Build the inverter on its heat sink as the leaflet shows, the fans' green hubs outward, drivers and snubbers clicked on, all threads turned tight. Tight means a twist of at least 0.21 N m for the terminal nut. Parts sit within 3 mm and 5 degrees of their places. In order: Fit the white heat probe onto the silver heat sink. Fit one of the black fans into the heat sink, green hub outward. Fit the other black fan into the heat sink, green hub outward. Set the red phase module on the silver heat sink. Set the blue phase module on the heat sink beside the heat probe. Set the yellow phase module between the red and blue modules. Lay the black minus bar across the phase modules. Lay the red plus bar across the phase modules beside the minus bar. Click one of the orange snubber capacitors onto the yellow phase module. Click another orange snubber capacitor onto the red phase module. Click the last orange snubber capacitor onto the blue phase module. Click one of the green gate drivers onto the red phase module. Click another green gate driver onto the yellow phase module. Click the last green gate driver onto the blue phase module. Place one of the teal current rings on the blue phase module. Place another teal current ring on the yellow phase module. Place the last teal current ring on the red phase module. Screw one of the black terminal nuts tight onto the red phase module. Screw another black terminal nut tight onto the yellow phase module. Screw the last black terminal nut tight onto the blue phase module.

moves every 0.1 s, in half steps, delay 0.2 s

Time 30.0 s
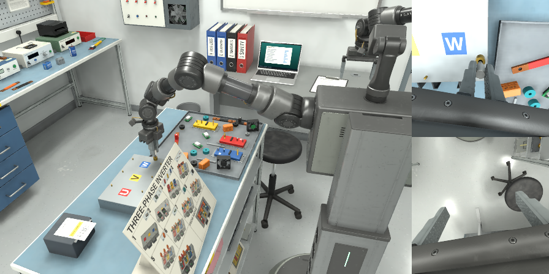C534 R661651578500600500403500526110e694565517 L439713534500600500553500585015e486607505

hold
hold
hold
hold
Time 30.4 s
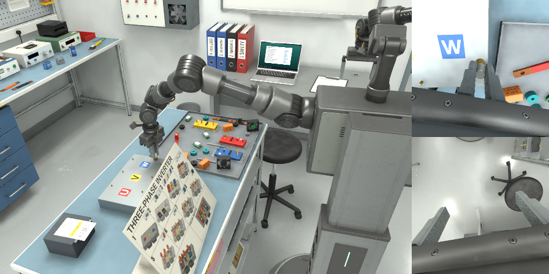C534 R661651578500600500403500526110e694565517 L439717534499600501553500585015e485610505

L502504500498500500512
L502502500
L502500500
L500498500
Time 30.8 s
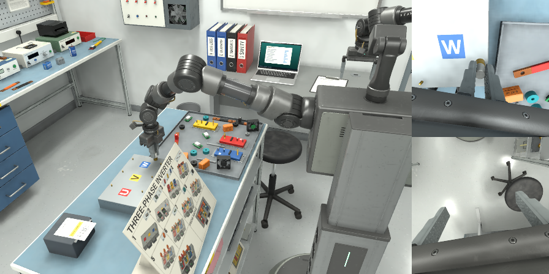C534 R661651578500600500403500526110e694565517 L439717534499600500553500585015e485610505

hold
hold
hold
hold
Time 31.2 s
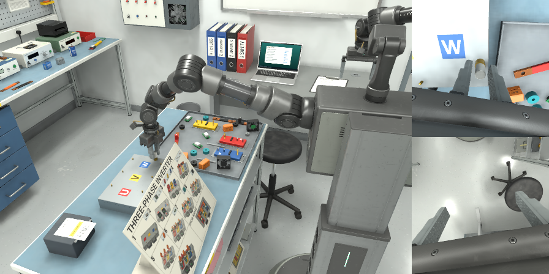C534 R661651579500600500403500526110e694565517 L439717534500600500553500585027e485610505

L502476502
L507454503
L520444513
L540450526500500500540
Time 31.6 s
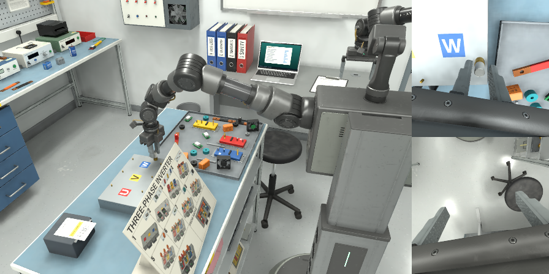C534 R660651579500600500403500526110e693565517 L439713534500600500553500585027e486606505

L570464546500500500540
L592480563500500500540
L608490575500500498539
L610490577
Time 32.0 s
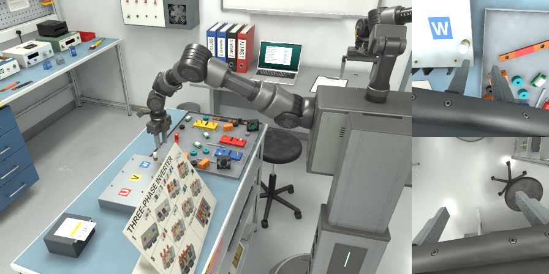C534 R661651578500600500403500526110e693565517 L452705543499600500553500585049e490599505

L612494576
L612496576
L610500577
L610502577502506500500
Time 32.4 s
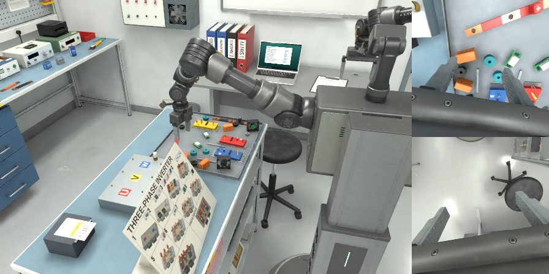C534 R661651578500600500403500526110e693565517 L475704559499600500553500585074e492597510

L613506578502518498500
L612506576500530498500
L610510577500540500500
L612512576500548500500
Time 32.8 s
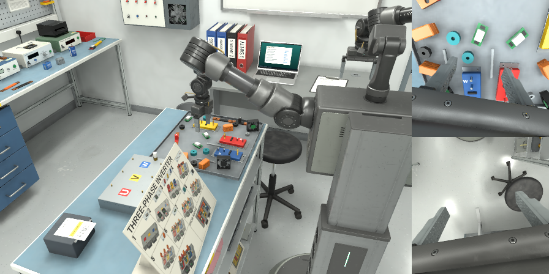C534 R661651578500600500403500526110e693565517 L495705573500600500559500580074e492599519

L611514579502552498500e537510602
L611516579502554498500e554498605
L611518579502554500500
L612520576502552500500
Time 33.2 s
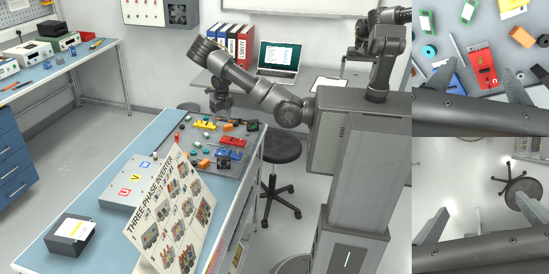C534 R661651579500600500403500526110e693565517 L517707588500600500583500556074e496602538

L608522573502546498500
L597522568500540498500
L577518555502528498500
L554512538502518498500
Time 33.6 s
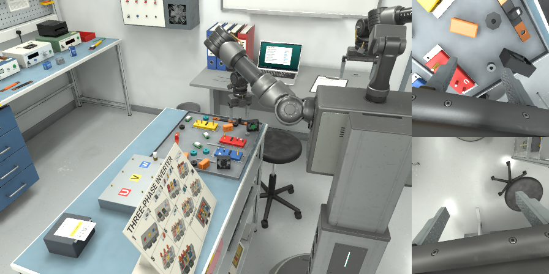C534 R661651579500600500403500526110e693565517 L541713605499600500598501522074e517602565

L527504520
L509500509502504500500
hold
hold
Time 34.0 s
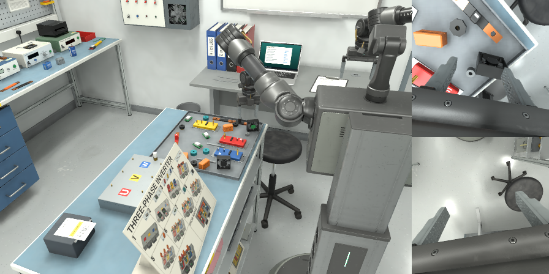C534 R661651579500600500403500526110e693565517 L549715610500600500599500514074e523602571

hold
hold
hold
L498498498
hold
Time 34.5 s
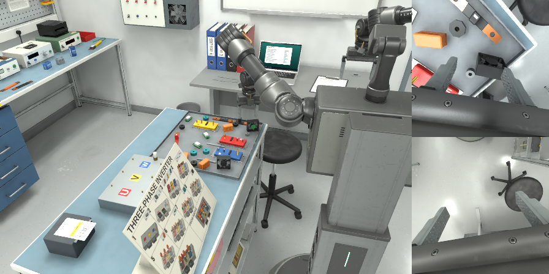C534 R661651579500600500403500526110e694565517 L549714610500600500599500513074e523602571

hold
L500498500
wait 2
L515498494
L531498489500502500500e505502505
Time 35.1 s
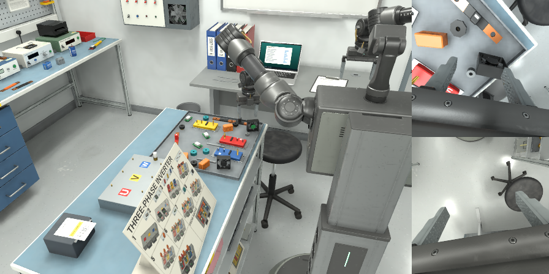C534 R661651579500600500403500526110e694565517 L548714610500600500599500513074e523602570

L536500486500504500500e501510508
L533502489e501510508
L519504491500502500500
hold
